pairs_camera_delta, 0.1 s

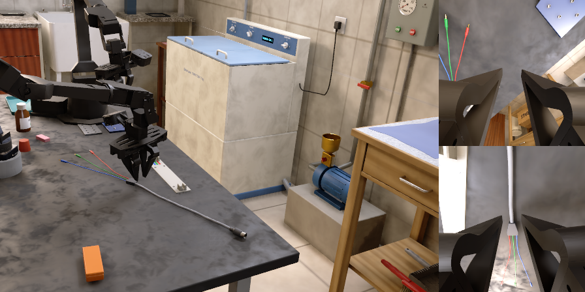R -196 69 1148, -10 88 47, -63 31 -72, 24. L -284 -139 1358, 8 92 37, 43 -37 82, 24. Camera 1346, 7 -92 -37

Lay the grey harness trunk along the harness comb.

R: position x=-3 y=+10 z=+10 rotation rx=+1.8 ry=-0.7 rz=-0.6 | L: rotation rx=+0.0 ry=-0.1 rz=-0.1
